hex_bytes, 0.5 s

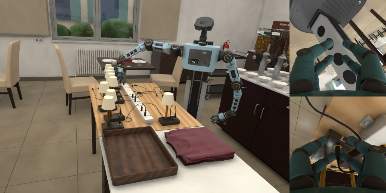R -240 614 2015, -19 94 -28, 80 -2 -60, 37, tips 18 -27 131, 19 26 131, -19 12 126, -19 -12 126. L 775 957 1929, -69 64 35, -72 -53 -45, 17, tips 19 17 131, 19 -17 131, -19 -16 131, -19 17 131. Base. Camera 1465, 2 36 93, 100 -7 0

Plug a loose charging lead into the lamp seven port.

8018017C0800800800A938008008008008008008008BB85A80072E85C800801800800800800D79800800800800800800800800800800800800800800800
